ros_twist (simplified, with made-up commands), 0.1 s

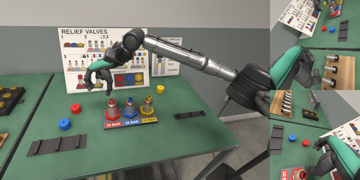R 535 -63 131, -7 12 -99, 68 73 4, 56, tips 15 11 124, 24 82 126, 6 83 125, -10 40 66, -22 39 59. L 521 361 152, 0 0 -100, -51 86 0, 13, tips 17 -27 107, 17 -67 108, 6 -43 74, -10 -41 66, -22 -40 59. Base. Head -22 31. Camera 150 -34 433, 71 -32 -63, -37 -93 6

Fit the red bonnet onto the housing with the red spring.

right_twist: {linear: {x: 0.081, y: 0.174, z: -0.063}, angular: {x: -0.14, y: -0.08, z: 0.62}}
right_gripper: {position: 0.055}
right_thumb: {thumb_x: 0.000, thumb_y: 0.000, thumb_z: 0.000}
right_index: {index_x: 0.000, index_y: 0.000, index_z: 0.000}
right_middle: {middle_x: 0.000, middle_y: 0.000, middle_z: 0.000}
right_ring: {ring_x: -0.010, ring_y: 0.000, ring_z: 0.002}
right_little: {little_x: 0.000, little_y: 0.000, little_z: 0.000}
left_twist: {linear: {x: 0.000, y: 0.000, z: 0.000}, angular: {x: 0.00, y: 0.00, z: 0.00}}
left_gripper: {position: 0.013}
left_thumb: {thumb_x: 0.000, thumb_y: 0.000, thumb_z: 0.000}
left_index: {index_x: 0.000, index_y: 0.000, index_z: 0.000}
left_middle: {middle_x: 0.000, middle_y: 0.000, middle_z: 0.000}
left_ring: {ring_x: 0.000, ring_y: 0.000, ring_z: 0.000}
left_little: {little_x: 0.000, little_y: 0.000, little_z: 0.000}
cmd_vel: {linear: {x: 0.000, y: 0.000}, angular: {z: 0.00}}
head: {pan: 0.00, tilt: 0.00}
